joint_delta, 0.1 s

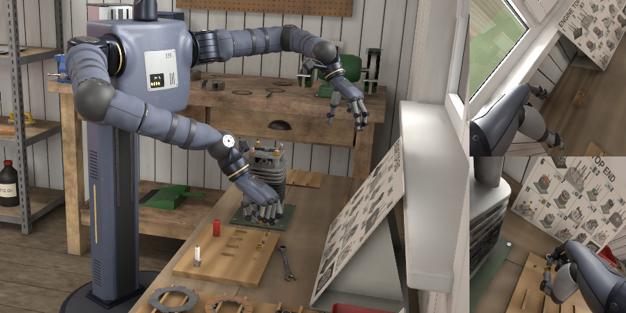R joints 81 36 -106 92 47 -44 61, 607 -120 32, 1 1 -100, 95 31 1, 2, tips 17 34 106, 18 59 109, 6 44 67, -10 42 59, -22 41 54. L joints 104 70 -104 109 70 -59 44, 555 331 208, -1 0 -100, -100 4 1, 94, tips 15 8 124, 24 -101 125, 6 -101 125, -10 -41 66, -21 -39 60. Torso joints 641. Base. Camera 1395 -1182 608, -61 74 -29, 76 65 4

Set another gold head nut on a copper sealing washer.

R529502524577491400576498t500502499i501497498m500500500r500500500l500500500 L500500500500499500500501t500500500i500500500m500501500l500500500
